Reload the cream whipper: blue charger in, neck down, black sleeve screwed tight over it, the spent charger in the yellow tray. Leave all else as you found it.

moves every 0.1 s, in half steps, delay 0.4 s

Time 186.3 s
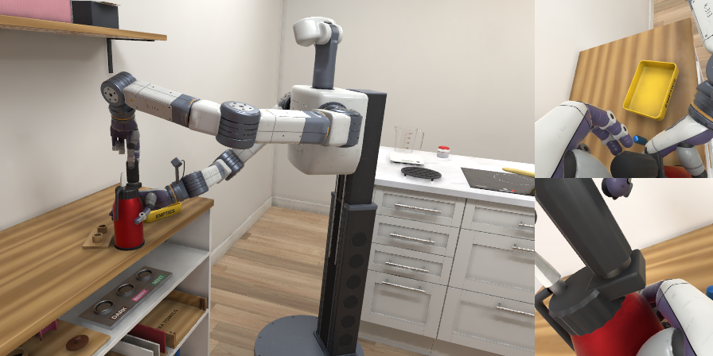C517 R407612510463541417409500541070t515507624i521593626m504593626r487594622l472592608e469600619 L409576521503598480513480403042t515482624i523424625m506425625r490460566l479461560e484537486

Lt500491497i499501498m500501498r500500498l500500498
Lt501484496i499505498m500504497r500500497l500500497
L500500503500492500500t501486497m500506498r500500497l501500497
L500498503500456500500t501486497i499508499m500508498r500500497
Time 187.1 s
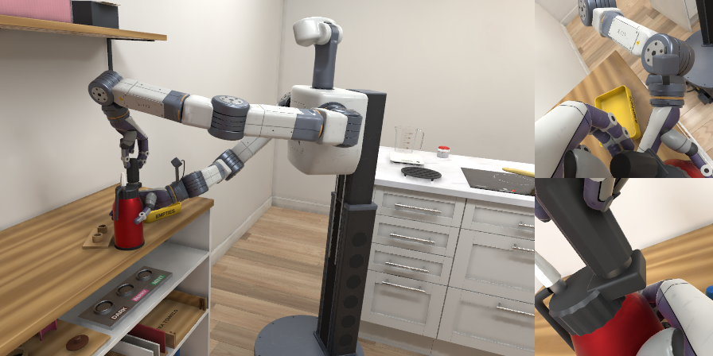C517 R407612510463541417409500541070t515507624i520593626m504593626r487594622l472592608e469600619 L409576521493598480466479408028t515474624i523431625m506431624r490460563l479461556e479536496

L497498500501376502500r500499498l500499498
L496498498500378500500
L498498497500378500500
L499498498500376500500t503484496i499507499r499499499l500499499
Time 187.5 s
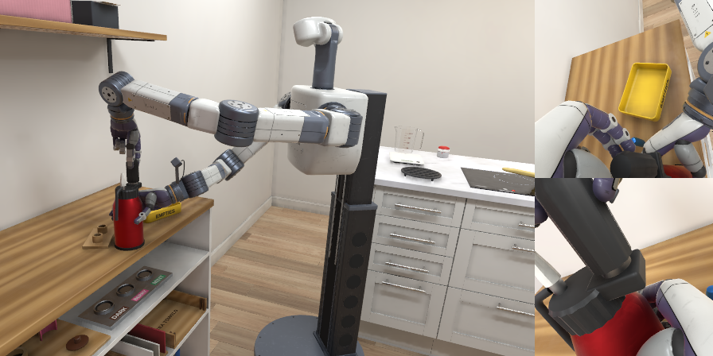C517 R407612510463541417409500541070t515507624i520593626m504593626r487594622l472592608e469600619 L409576521508598480536479409027t514475624i524432625m506432625r490460559l479461554e488537481

L500500497501376502500e504458505
L500500497501376502500
L500498497500374500500r500499499l500499499
L500500497500374500500
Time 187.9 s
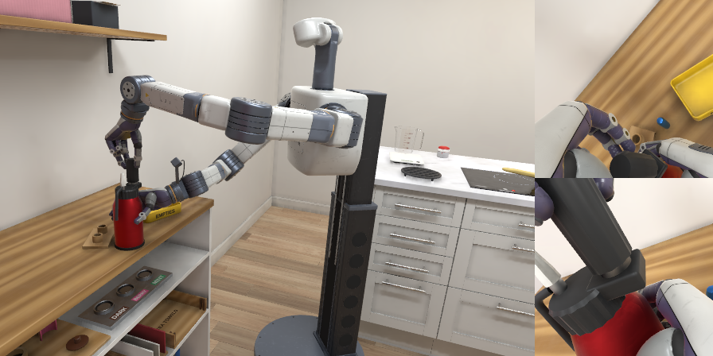C517 R407612510463541417409500540070t515507624i520593626m504593626r487594622l472592608e468600619 L409576521519598490587479455027t514475624i524432625m506432625r490459558l479460552e492533476

L502500499500376497500e465482553
L503500498500378497500
L504498499500386497500e464490562
L503494500499424498500
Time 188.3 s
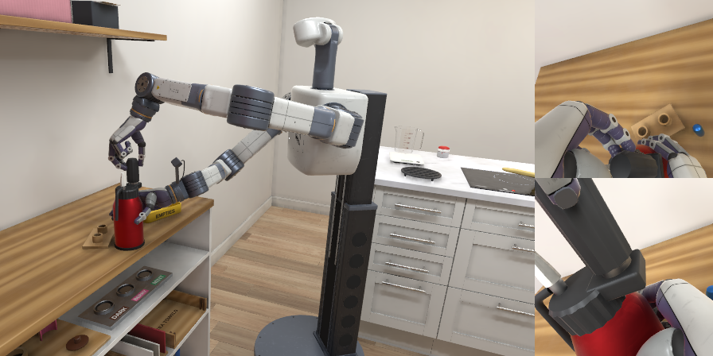C517 R407612510463541417409500541070t515507624i520593626m504593626r487594622l472592608e469600619 L409576521518598509588480544027t514474624i524432625m506432625r490458557l478458551e491525480

L501490502
L501492502
hold
hold
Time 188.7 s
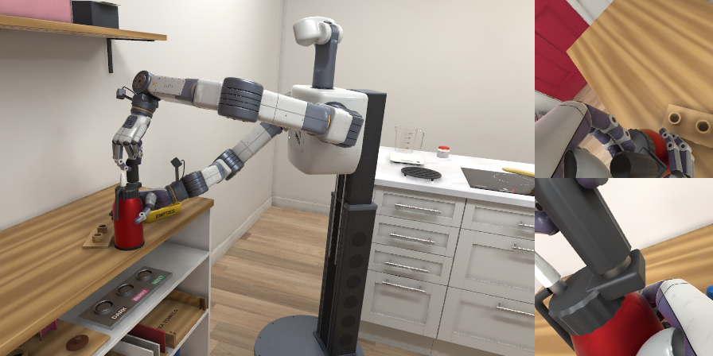C517 R407612510463541417409500540070t515507624i521593626m504593626r487594622l472592608e469600619 L409576520508598519539479590027t514474624i524432625m506432625r490458556l478458551e486523488

hold
hold
R500502500t501533495i501489501m500487499r501493500 L500496500
Rt500511500i500496501m500496500r500498500 L500492500t503485496i499508498r500499499
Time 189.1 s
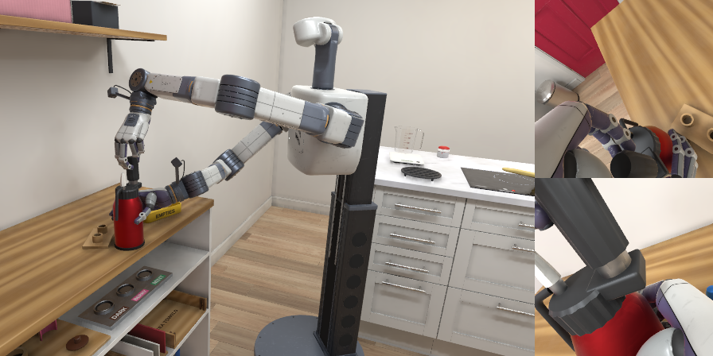C517 R407612510463541417409500541070t515507624i521593626m504593626r487594622l472592608e469600619 L409574520505598520526480594027t515474624i524432625m506432625r490458556l478458551e484523491

Rt500499500i500501500m500501500r500501500l500501500 L501482502
R500500500500500500500t500497500i500503500m500503500r500503500l500503499 L501472502
Rt500496499i500504500m500505500r500505500l500505498 L500458500
R502498503t500481498i500507500m500513500r500511500l500512494 L500448500
R506494511t500481498i500508499m500510500r500510500l500509496 L502440499498502501500
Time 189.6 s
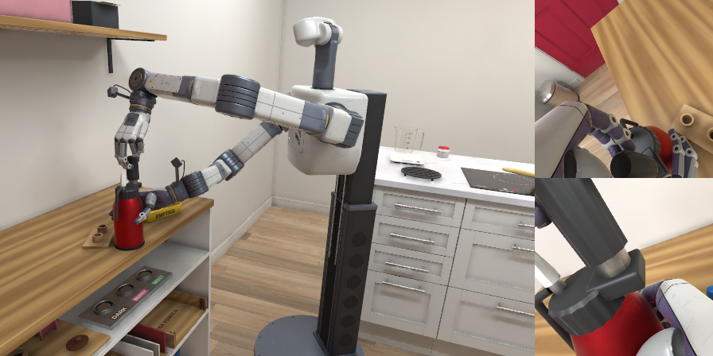C517 R407612510463541417409500541072t515506624i521593626m504593626r487594622l472592608e469600619 L409574520506598520526480594027t515474624i524432625m506432625r490458556l478458551e484522491

R510486520t500489498i501509497l500506496 L500440497497508502500
R515476534t500499500i501506497l500502499 L499446496492518503500
R520466547i500503499e491502549 L498456491489530506500e516470491
R520456560500498500500i500501500e485496564 L496468488483546508500e523474478
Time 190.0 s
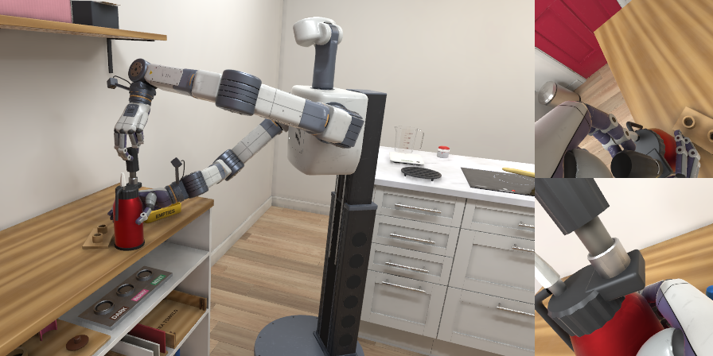C517 R407612510463541417409500541087t515498624i521600626m504600626r487601622l472598605e469600619 L409567521506598520526479594027t516474624i524432625m506432625r490457556l478458551e485519492

R518448564503494500500 L495478484478556511500e528482464
R509430566507486500500 L496488481476564511500e534492455
R500410564509478498500 L495490476474568512500e539494449
R492388560512470496500 L495494474474570512500
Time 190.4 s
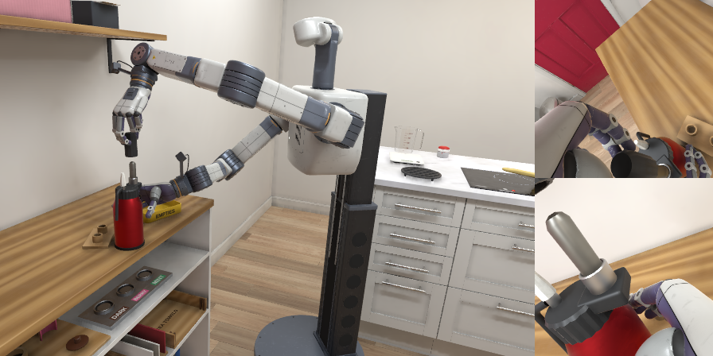C517 R410608516463541417409500541096t515487623i521605624m504606626r487607622l472605602e468601625 L409556520505599515537484592027t516474624i524432625m506432625r490457556l478458551e487514492

R489376556515466496500e443408574 L495496474472572513500
R489378548515466496500e449402565 L495498474472572513500
R489392543512470496500e459408555 L497500472472572513500t500485496
R493422530509478498500e474432539 L497500472474572512500
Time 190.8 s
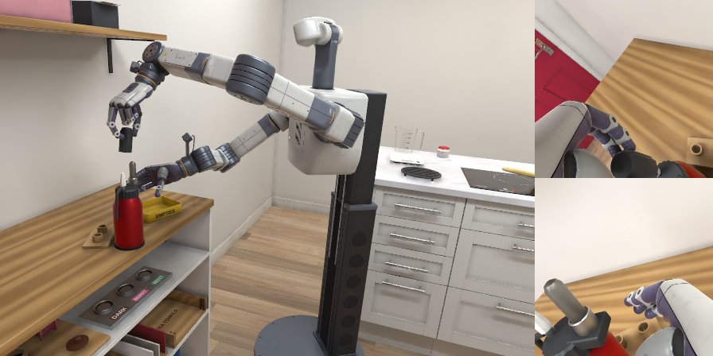C517 R413593530472545415405499531096t515487623i521606624m504606626r487607622l472605602e460593643 L408553515500600496575503566027t516474624i524432625m506432625r490457556l478458551e495512482

R493448520504486499500 L497502472474572512500
R497476510 L496500471474572512500
R498490504502498499500 L497502470472572513500
L496500468472570513500e547526460
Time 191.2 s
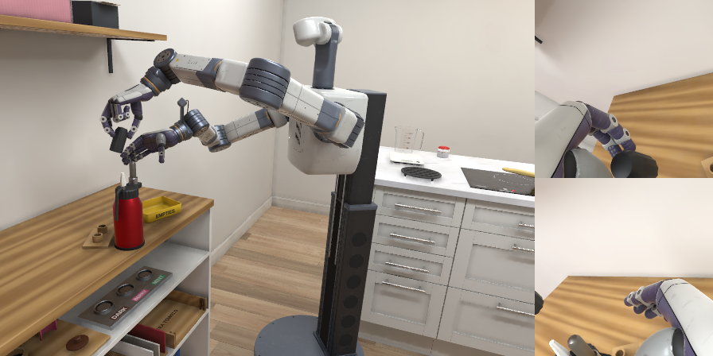C517 R412571539491553416401500511096t515487623i521606624m504606626r487607622l472605602e452576654 L406552509485597480596519521027t515474624i524432625m506432625r490457556l478458551e504515470

L497500470474570512500e541524467
L496500468476570511500e533526473
L496500471477566512500
L494498472478560511500
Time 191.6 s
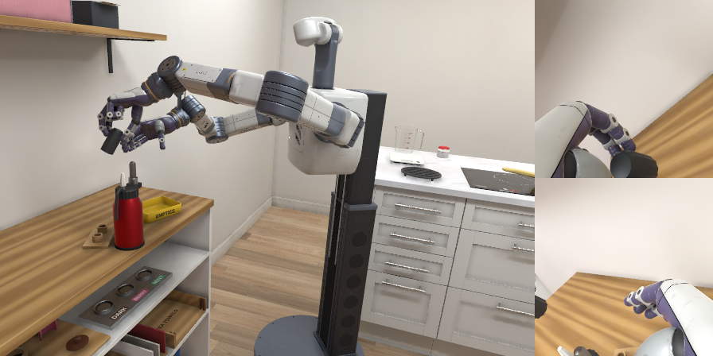C517 R411566541494554416400500507096t515487623i521606624m504606626r487607622l472605602e451574656 L405552504469592475594525476027t515474624i524432625m506432625r490457556l478458551e511519463

L497498475480556510500
L497498482483542508500
L498500487489530506500
L498500494494516502500
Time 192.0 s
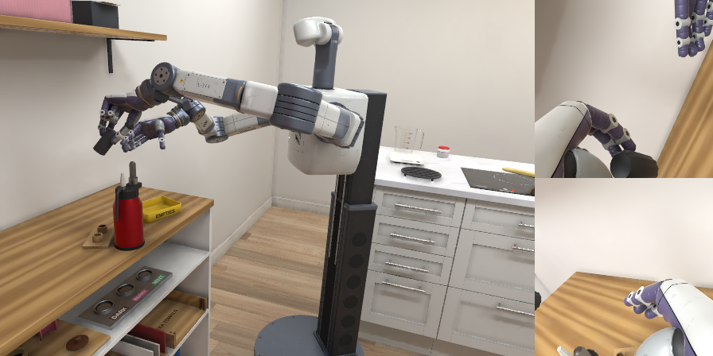C517 R411566541494554416400500507096t515487623i521606624m504606626r487607622l472605602e451574655 L403552498449583479567524429027t515474624i524432625m506432625r490457556l478458551e518526457

hold
hold
Lt503485496
hold
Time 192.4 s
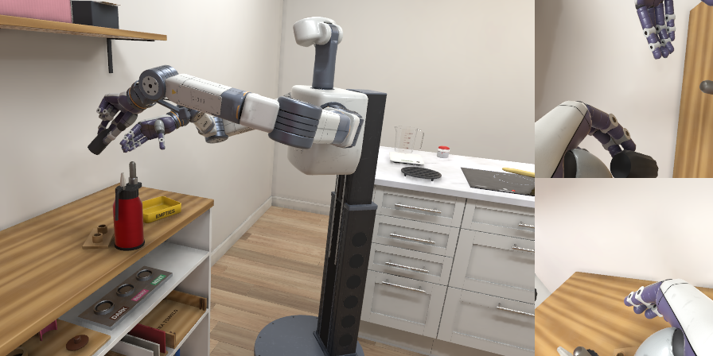C517 R411566541494555416400500507096t515487623i521606624m504606626r487607622l472605602e451574655 L402551495441579485546519413027t515474624i524432625m506432625r490457556l478458551e517531456

hold
hold
R498502501
hold
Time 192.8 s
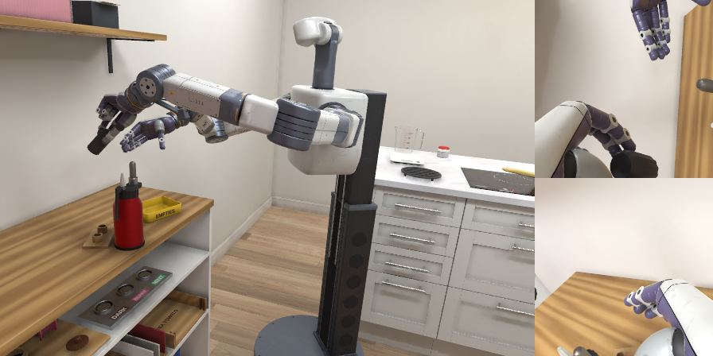C517 R411566541494554416400500507096t515487623i521606624m504606626r487607622l472605602e451574655 L402551494440579486544518412027t515474624i524432625m506432625r490457556l478458551e516531456

hold
hold
hold
Lt501485496i498509497m500507498
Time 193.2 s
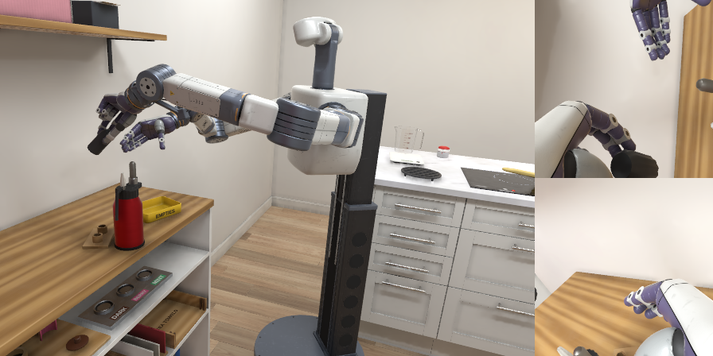C517 R411567541494554416400500507096t515487623i521606624m504606626r487607622l472605602e451574655 L402551494440579486544518412027t516474624i524432625m506432625r490457556l478458551e516531456

Ri499500500m500497500
Ri497500500m500479496r500484501l500495503
Ri496500500m501452481r501456492l502472507
Ri495500500m502446458r502438464l507442492
Rm502464456r502454448l507442462
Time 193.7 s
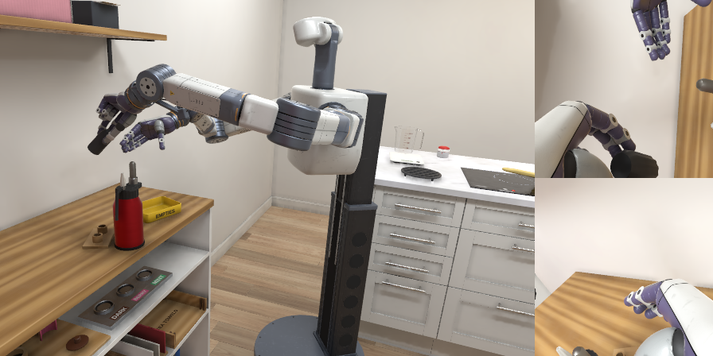C517 R411567541494554416400500507096t515487623i521606624m504605626r487607622l472605602e451574655 L402551494440579486544518412027t516474624i523432625m506432625r490457556l478458551e516531456

Rr501482457l503468453
Rr501498480l500495470
Rm500500496l500502489
Rr500500498
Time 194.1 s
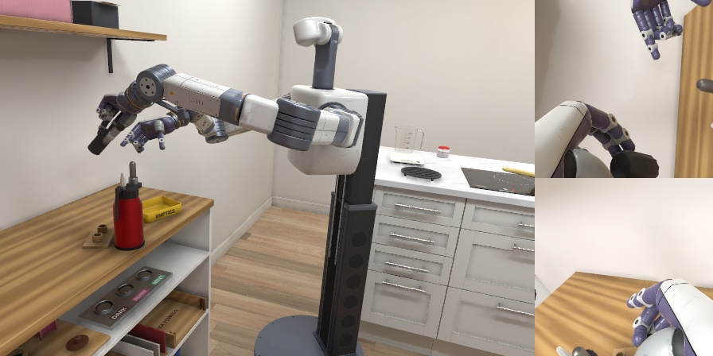C517 R411567541494554416400500507075t515487623i516605624m505549594r489548599l477556603e451574655 L402551494440579486544518412027t516474624i523432625m506432625r490457556l478458551e516531456

Rl501500497 Lt500485496
Rr500500499
hold
hold
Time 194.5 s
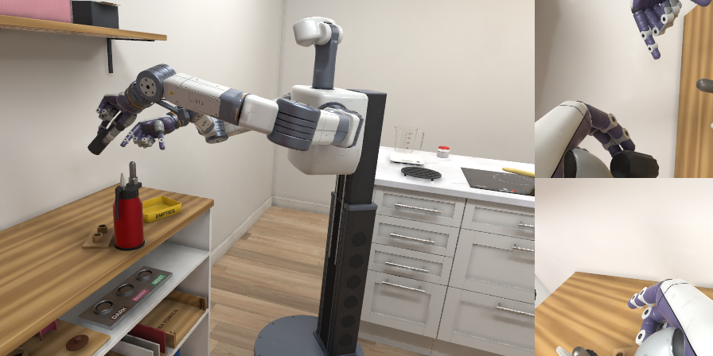C517 R411567541494554416400500507072t515487623i515606624m506544575r490540567l478539562e451574655 L402551494440579486544518412027t516474624i523432625m506432625r490457556l478458551e516531456

hold
hold
hold
R499502498t500505502i500492502
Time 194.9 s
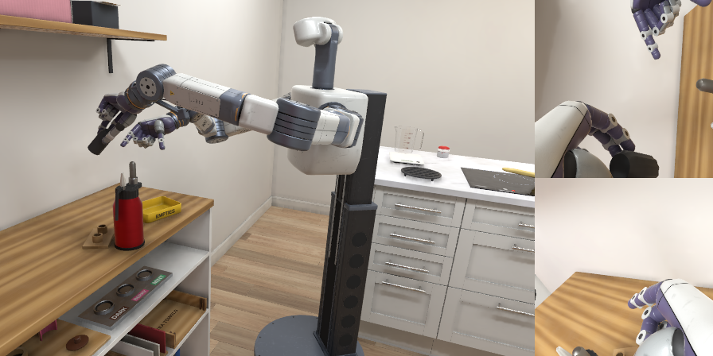C517 R411567541494554416400500507072t515487623i515606624m506544574r490540566l479539559e451574655 L402551494440579486544518412027t515474624i523432625m506432625r490457556l478458551e516531456

R499504496t500512502i500482502
R498506491t500511501
R499508486t500512500i500489500
R500510483t500510500i500489500
R500512483t500511500i500489500
R498512484t500511500i500489500
R499512481t500510500i500489500
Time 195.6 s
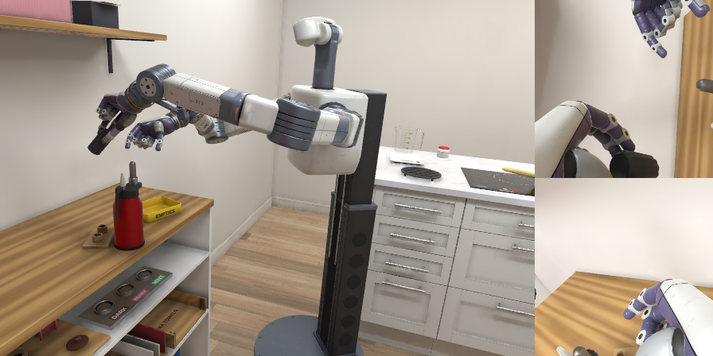C517 R411567540494554416400500507052t515499625i515589626m506544574r490540566l479539559e451574655 L402551495440579486544518412027t515474624i523432625m506432625r490457556l478458551e516531456

R499510481t500510500i500494500
R500510483t500509500i500495500
R498510484t500500499i500496499
R500512483t500503499i500491498m500500499r500500499l500500499
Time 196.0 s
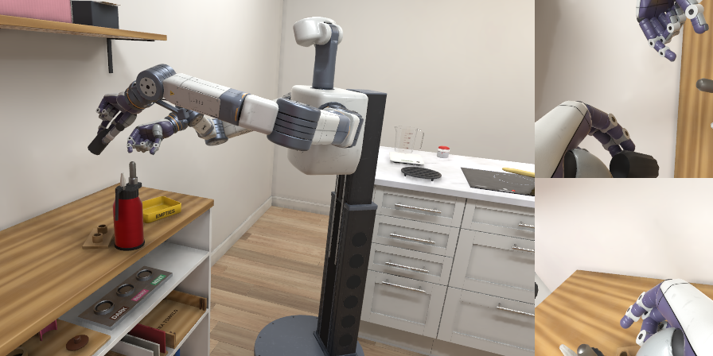C517 R410570536494554416400500507029t515514625i515574626m506544574r490540566l479539559e451576651 L402551495440579486544518412027t515474624i523432625m506432625r490457556l478458551e516531456

R499510481t500501500i500498500m501500500r500501500l501500500
R499512481t500507499i500496499m500500499r500500499l500500499
R499512481t501510498i501493498m500500497r500500497l500500498
R499514481t500501500i500501500m500500501r500500501l500500501
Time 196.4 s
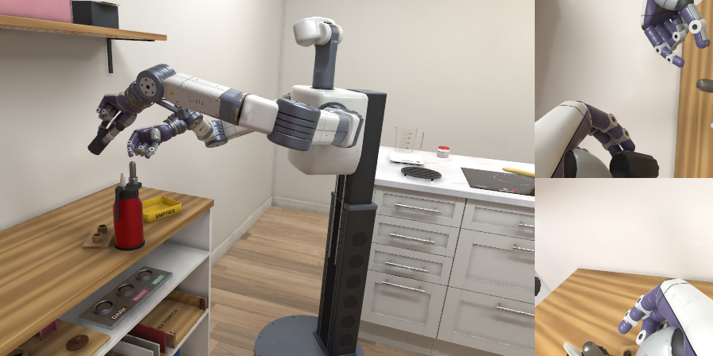C517 R410572533494554416400500507020t515520624i515567625m506544574r490540566l479539559e451577648 L402551494440579486544518412027t515474624i523432625m506432625r490457556l478458551e516531456

R499514481t500498501i499506501e499500486
R499514478r500500502
R499512478
R499512478
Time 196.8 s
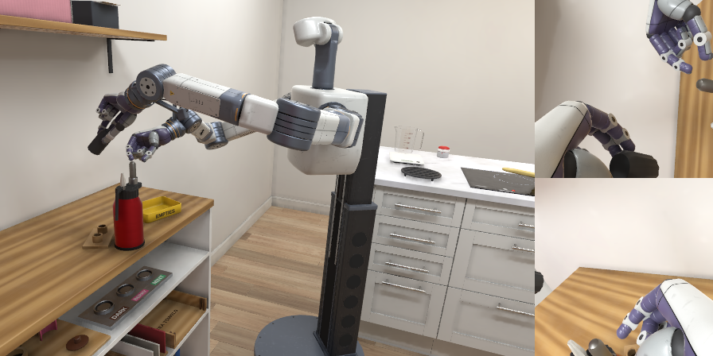C517 R410574529494554416400500507009t516528623i516562624m506543572r490540564l479539558e451578645 L402551494440579486544518412027t515474624i523432625m506432625r490457556l478458551e516531456

R500514480 Lt502485496i499508498m500508497
R500512483t500505500i500497500
R498510487
R498506491t500505500i500497500
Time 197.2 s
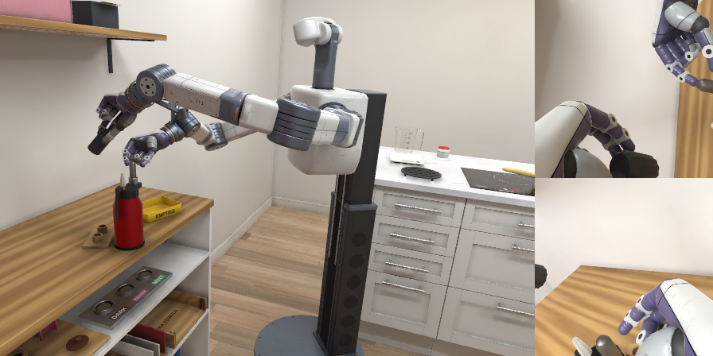C517 R409577525494554416400500507016t515524624i515568625m506544574r490540566l479539560e451578641 L402551494440579486544518412027t515474624i523432625m506432625r490457556l478458551e516531456

Rt500504500i500497500
Rt500503500i500497500
Rt500503500i500496500
Rt500504500
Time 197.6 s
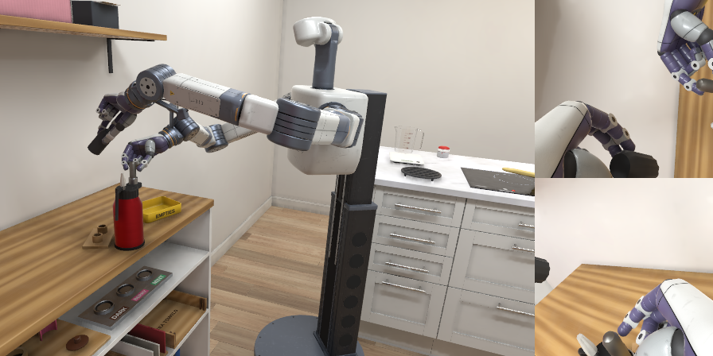C517 R409579522495554416400500507010t515529624i515566625m506544574r490540566l479539560e452579639 L402551494440579486544518412027t515474624i523432625m506432625r490457556l478458551e516531456

R500500500i500496500
Rt500503499i501497499l500500499
Rt500506498i501493498m500500497r500500497l500500498
Rt501510496i502490496l501500497
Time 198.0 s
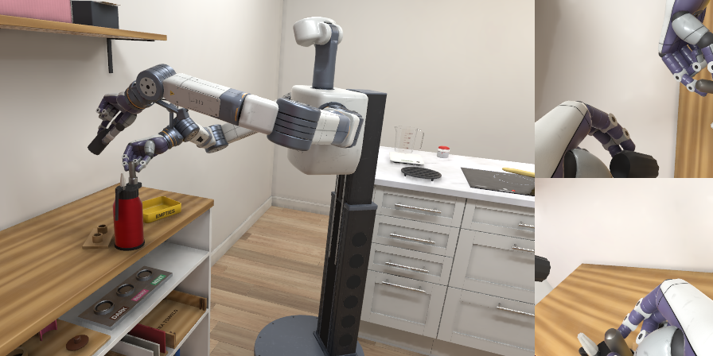C517 R409579522494554416400500507006t515532624i515563625m506544574r490540566l479539560e452579638 L402551494440579486544518412027t515474624i523432625m506432625r490457556l478458551e516531456

Ri501491497m500500497r500500497
Rt501511497i502490497m500500497r500500497l501501497
Rm500500497r500500497
R500496500i501490497m500500497r500500497l500500498
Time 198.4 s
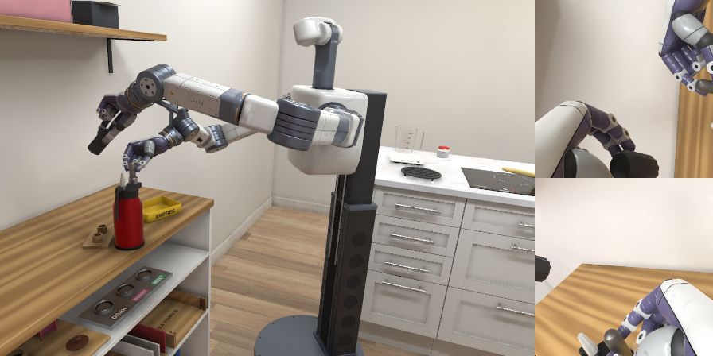C517 R409579522494554416400500507004t515533624i516562625m506544573r490540565l479539558e452579638 L402551494440579486544518412027t515474624i523432625m506432625r490457556l478458551e516531456

R500492500m500500497r500500497l500500498
R500484500
R501474502501500502500m500500497r500501497l500501498
R502468509505496504500
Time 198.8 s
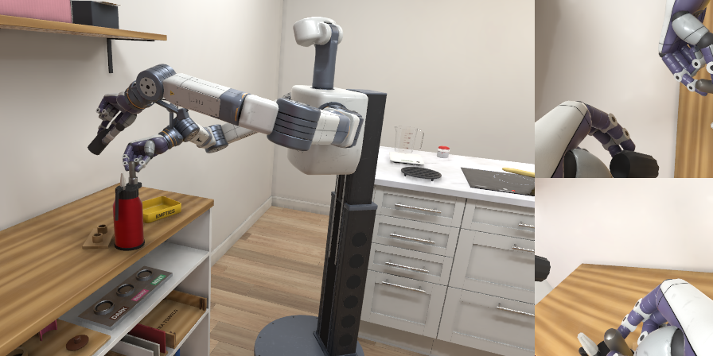C517 R409579522494554416400500507004t515534624i516561625m507544569r490540561l479540555e452579638 L402551494440579486544518412027t515474624i523432625m506432625r490457556l478458551e516531456

R501464519512492506500m500500497l500501498
R499474533524488512500m500501498r499501499e481450529
R501488544536480518500
R502512553547474523500
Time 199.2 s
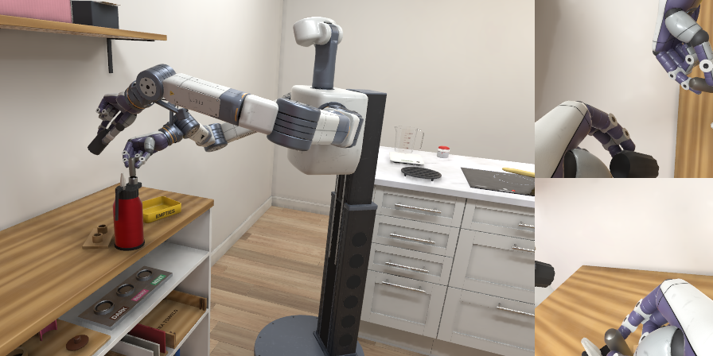C517 R409576522494555417400499507004t515534624i515561625m507544565r490540558l479540553e451578638 L402551494440579486544518412027t515474624i523432625m506432625r490457556l478458551e516531456

R506536558555470527500r500502499l500501500
R507558557560466530500
R508570554563466531500e494460532
R508576554563464531500
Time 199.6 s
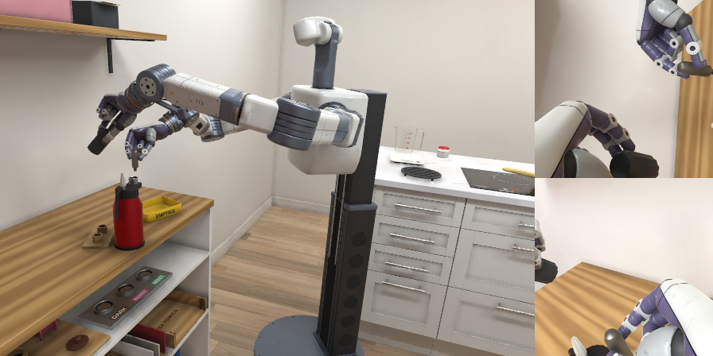C517 R410572529496568427401490496004t515534624i515561625m507545563r490541556l478541551e448570643 L402551494440579486544518412027t515474624i523432625m506432625r490457556l478458551e516531456

R508580554563466531500
R510580557561466529500
R511576559564466530500
R511572562563466531500e498478511
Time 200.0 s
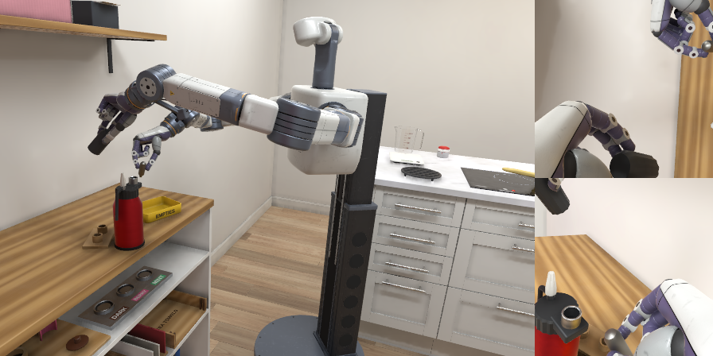C517 R411586543492593463409478464004t515534624i515561625m507545563r490543556l478542551e447560652 L402551494440579486544518412027t515474624i523432625m506432625r490457556l478458551e516531456

R511570559563466531500e498480507
R511568554557468527500e498484504
R510560547549472523500
R507548537539478519500
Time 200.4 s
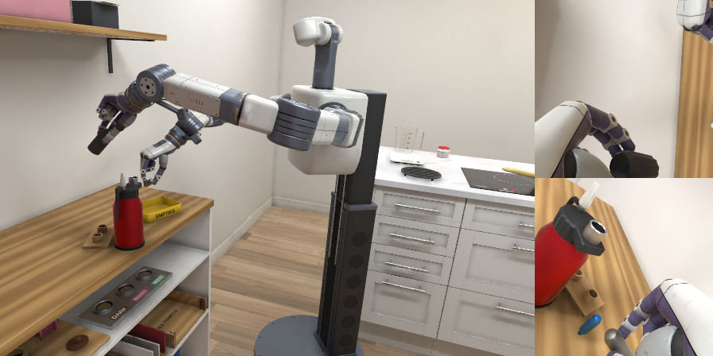C517 R412600554479598496423481439004t515534624i515561625m507545563r490543556l478542551e447558655 L402551495440579486544518412027t515474624i523432625m506432625r490457556l478458551e516531456

R505534524527486513500
R504520512516492508500
hold
R501502502
